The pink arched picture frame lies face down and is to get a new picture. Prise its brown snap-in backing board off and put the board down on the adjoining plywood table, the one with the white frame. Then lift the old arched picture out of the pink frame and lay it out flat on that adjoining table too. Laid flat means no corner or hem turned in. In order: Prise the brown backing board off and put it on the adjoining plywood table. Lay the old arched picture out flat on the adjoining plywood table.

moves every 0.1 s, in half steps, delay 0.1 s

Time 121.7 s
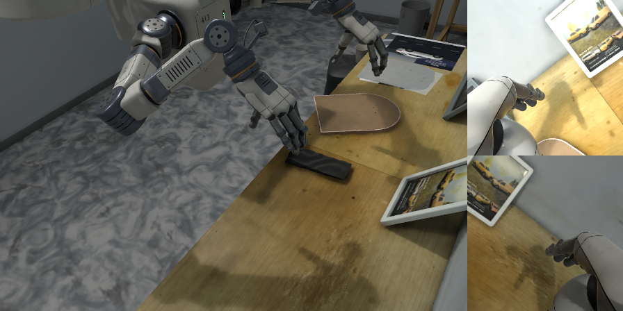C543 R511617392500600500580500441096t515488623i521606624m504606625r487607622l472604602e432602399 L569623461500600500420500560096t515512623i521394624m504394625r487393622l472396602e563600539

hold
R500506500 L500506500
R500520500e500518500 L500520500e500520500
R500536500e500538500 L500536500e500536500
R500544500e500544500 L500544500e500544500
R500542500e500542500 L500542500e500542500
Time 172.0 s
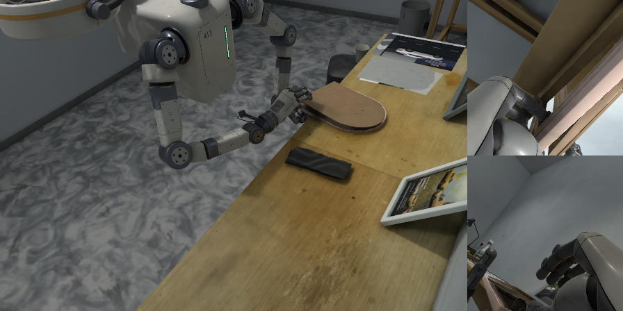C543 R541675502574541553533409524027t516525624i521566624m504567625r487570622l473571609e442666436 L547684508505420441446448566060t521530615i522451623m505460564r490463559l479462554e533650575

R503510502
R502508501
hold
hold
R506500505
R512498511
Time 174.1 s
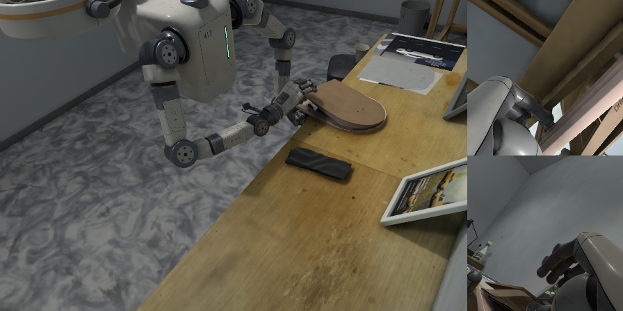C543 R545669505574541553533409524030t515524625i521569625m504569626r487570622l473571609e446667437 L547687508505420441446448566060t521530615i522451623m505460564r490463559l479462554e532652573

R504480501t500501499 L499508502
R502488501 L500504500
hold
Rt500501500
hold
R500500500499500502500
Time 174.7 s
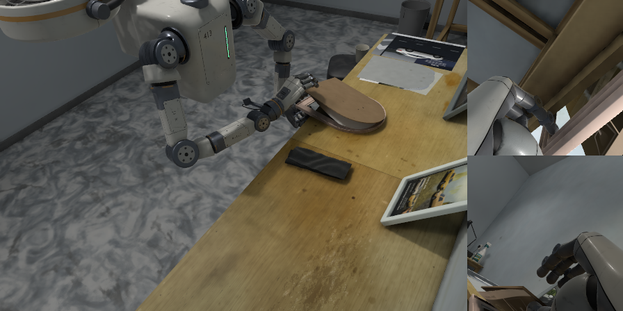C543 R546665505574541553533409524031t515524624i521569625m504569626r487570622l473571609e447666437 L547689508505420441446448566060t521530615i522450623m505460564r490463559l479462554e531654572

R502498501493500510500
R503496502487500518500t500502501
R503496502486500522500
R503498502485500524500
R503498502483500522500
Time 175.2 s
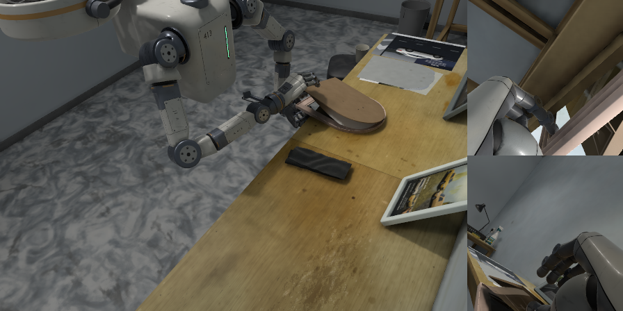C543 R546665506569553549543415531030t515524625i521569625m504569626r487570622l473571609e449665434 L547689508505420441446448566060t521530615i522451623m505460564r490463559l479462554e531654572

R503498502484500521500
R503498502492500514500
Rt500500499
hold
hold
R504500501493500510500
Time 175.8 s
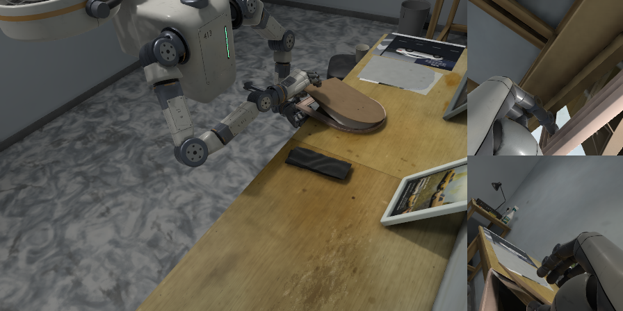C543 R546666506560567543555426539030t515525624i521569625m504569626r487570622l473571609e454662432 L547689508505420441446448566060t521530615i522451623m505460564r490463559l479462554e531654572

R508502503484500521500
R508500506482500524500t499501500
R505500506484500525500
R506500505482500527500
R506502505484500525500t500501500
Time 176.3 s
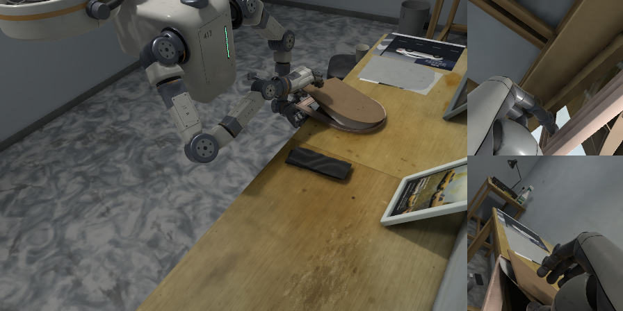C543 R547666507548581534566441547030t515524624i521569625m504569626r487570622l473571609e464658430 L547689508505420441446448566060t521530615i522450623m505460564r490463559l479462554e531654572

R503502502489500514500
hold
hold
R500498500510500487500
R498498499519500474500
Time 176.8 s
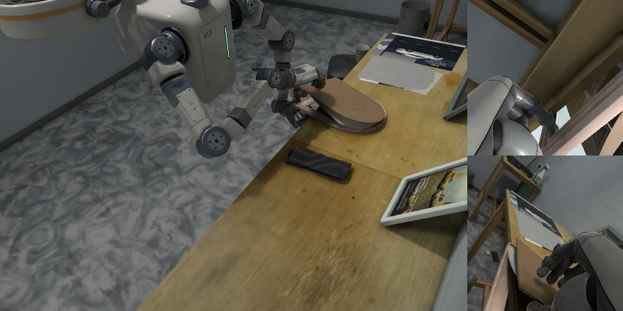C543 R548667507538589527572454551030t515524624i521569625m504569626r487570622l473571609e471655431 L547689508505420441446448566060t521530615i522451623m505460564r490463559l479462554e531654572

R495498496521500468500
R497498498521500468500
R498500499519500472500
R500504500516500475500
R504504501510500483500
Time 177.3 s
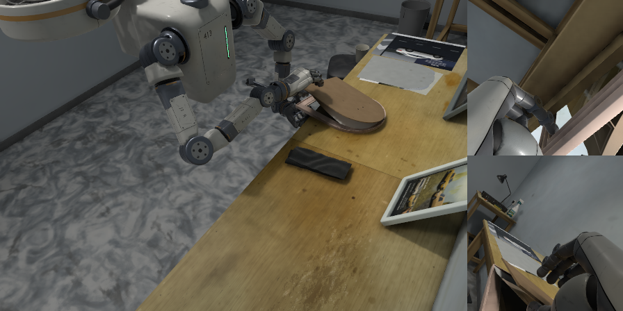C543 R548666507559570542557428540030t515524624i521569625m504569626r487570622l473571609e457662432 L547689508505420441446448566060t521530615i522451623m505460564r490463559l479462554e531654572

R508502503505500494500
R508500503497500508500
R508500503488500519500
R505500504483500522500
R503502502482500524500t501500500
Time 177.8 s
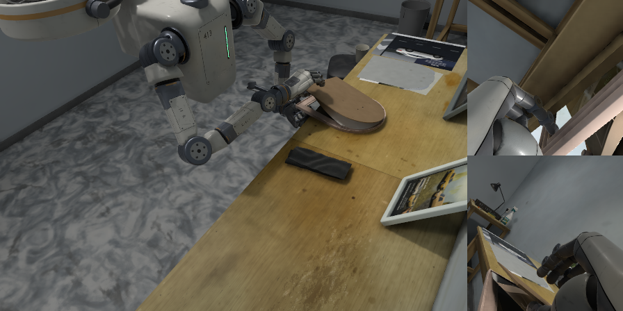C543 R550666508559569542556427540030t515524624i521569625m504569626r487570622l473571609e458662433 L547689508505420441446448566060t521530615i522451623m505460564r490463559l479462554e531654572

R503502500485500524500
R502502497487500520500
R500500493490500513500
R500500490495500506500
R501500488t499501500
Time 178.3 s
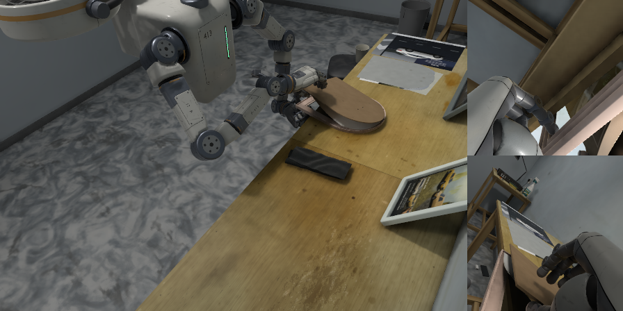C543 R550668507545583532568445548030t516524624i521569625m504569626r487570622l473571609e467657431 L547689508505420441446448566060t521530615i522451623m505460564r490463559l479462554e531654572

R501500488
hold
R500498497
hold
hold
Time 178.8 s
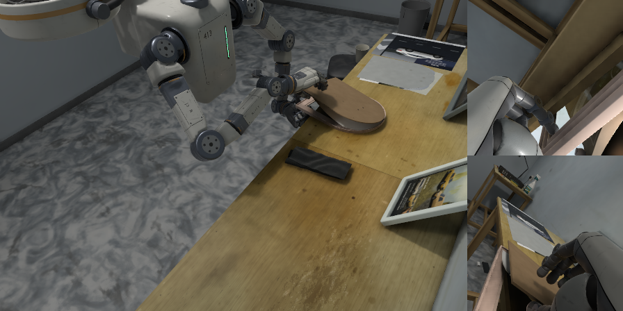C543 R550668505544584531568446549030t515524625i521569625m504569626r487570622l473571609e467656429 L547689508505420441446448566060t521530615i522451623m505460564r490463559l479462554e531654572

R498500499508500489500
R500500497514500478500
R500502497518500473500
R502502497516500475500
R506502499511500486500
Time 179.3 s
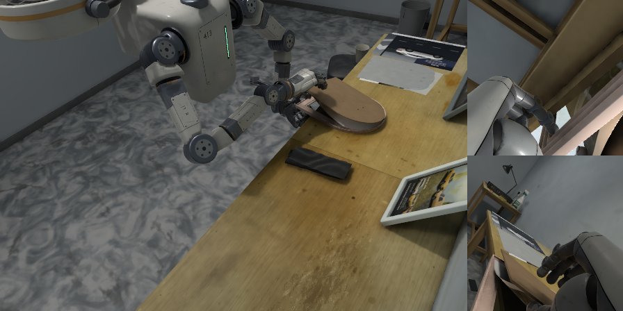C543 R550667504555574539560433543030t515524625i521569625m504569626r487570622l473571609e461659430 L547689508505420441446448566060t521530615i522451623m505460564r490463559l479462554e531654572

R509502502502500497500
R509502504492500511500
R508500506484500525500
R508496506480500530500
R508492503479500532500e564458488
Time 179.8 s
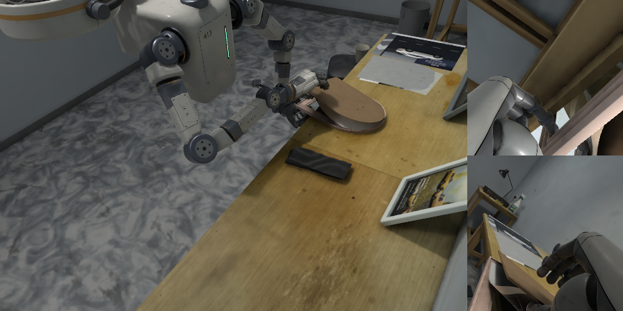C543 R552668505553576538562435544030t515524625i521569625m504569626r487570622l473571609e463658430 L547689508505420441446448566060t521530615i522451623m505460564r490463559l479462554e531654572

R508490503480500530500e566454492
R505490504482500527500t499501499
R504488501487500518500
R503486500493500510500t500501499
R503488500496500505500
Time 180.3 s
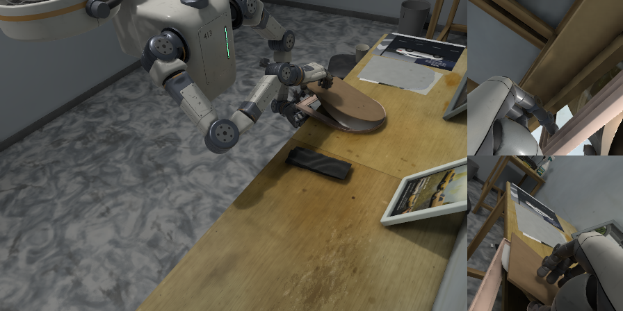C543 R553666505532592523575460553030t514525624i521569625m504569626r487570622l473571609e478648429 L547689508505420441446448566060t521530615i522451623m505460564r490463559l479462554e531654572

R503490500
Rt500500501
R500496500
hold
hold
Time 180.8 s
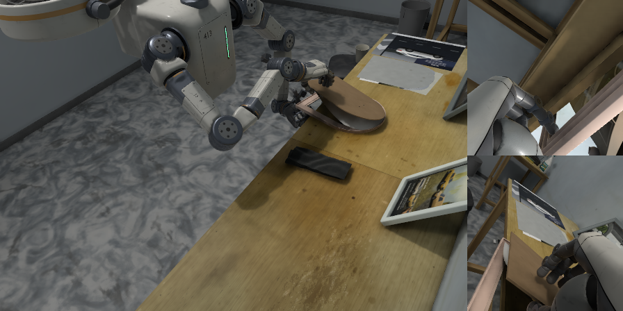C543 R553664505530593521576463554030t515524624i521569625m504569626r487570622l473571609e480646429 L547689508505420441446448566060t521530615i522451623m505460564r490463559l479462554e531654572

R497504498507500490500
R492508497514500481500
R489514494516500475500t501501500 L498498499
R489516494516500475500 L500496500
R486520495518500473500 L500494500
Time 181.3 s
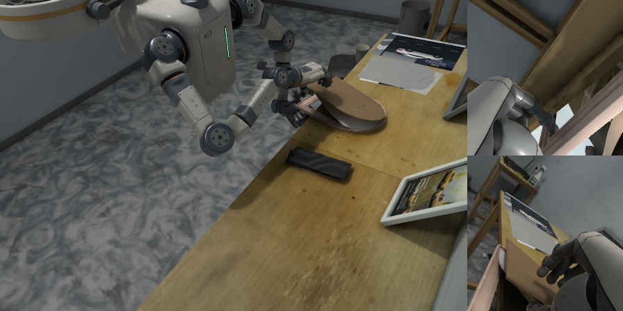C543 R552665505541586529570450550030t515524625i521569625m504569626r487570622l473571609e473652428 L547689508505420441446448566060t521530615i522450623m505460564r490463559l479462554e531654572

R486524495518500473500 L500492500
R486526495518500473500 L500492500
R489524494519500474500t500500499 L500492500
R489524494518500476500 L500490500
R490524497515500476500 L500490500
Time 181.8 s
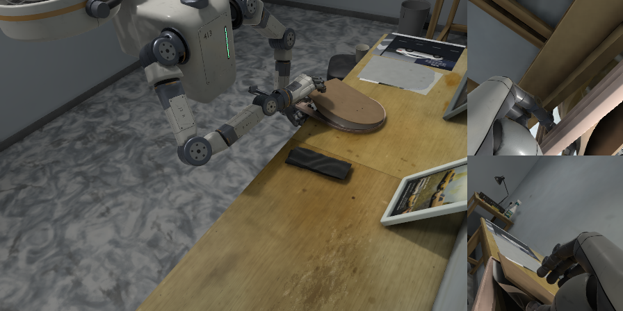C543 R550670504560568542555426539030t516524625i521569625m504569626r487570622l473571609e456661430 L547687508505420441446448566060t521530615i522451623m505460564r490463559l479462554e532652573

R491522498513500480500t499501500 L500490500
R494520498512500484500 L500492500
R496516499510500487500 L500492500
R496512499508500489500 L500494500
R496508499
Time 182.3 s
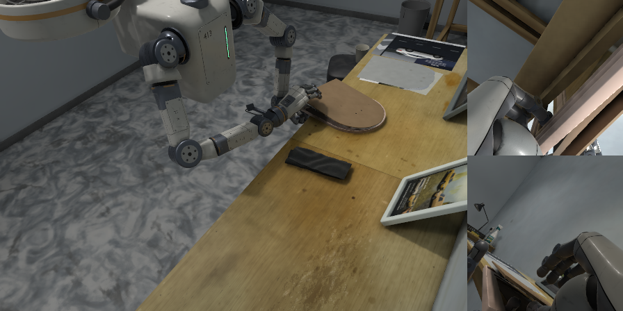C543 R548675503571550550541414529030t515524624i521569625m504569626r487570622l473571609e449665435 L547685508505420441446448566060t521530615i522451623m505460564r490463559l479462554e533650575

R497506500
R498504503
R495502506
R489500512t500499500
R484500518
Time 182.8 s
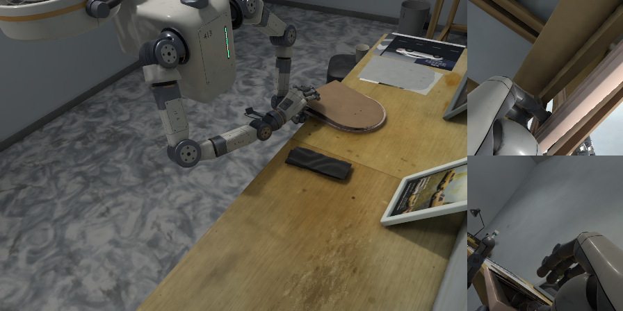C543 R547677504572547551539412527030t515525624i521569625m504569626r487570622l473571609e448666436 L547685508505420441446448566059t521530615i522451622m505460564r490463559l479462554e533650575

R483500522
R484500521
R487500518
R490500513
hold
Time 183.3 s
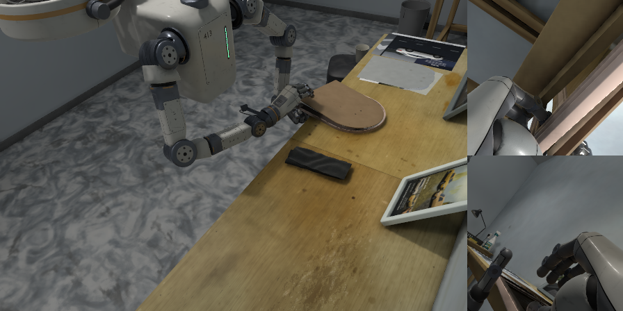C543 R543677509572547551539412527031t515524624i521569625m504569626r487570622l473571609e444668440 L547685508505420441446448566059t521530615i522451622m505460564r490463559l479462554e533650575

hold
hold
R497500508
R495500514
R498500516
R502498514
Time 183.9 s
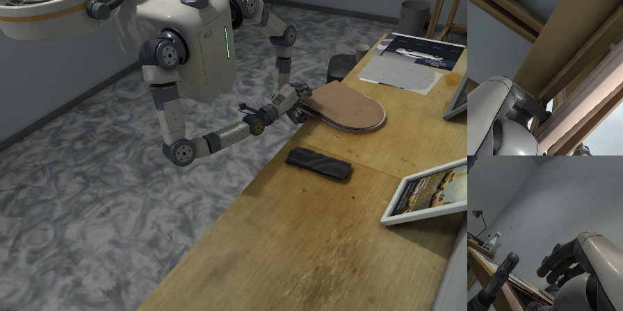C543 R542677511572547551539412527031t515524624i521569625m504569626r487570622l473571609e444669442 L547685508505420441446448566059t521530615i522451622m505460564r490463559l479462554e533650575

R503496510
R501494506t501501500
R502488501 L500502500
R502484501 L500508500
R502482501 L500512500
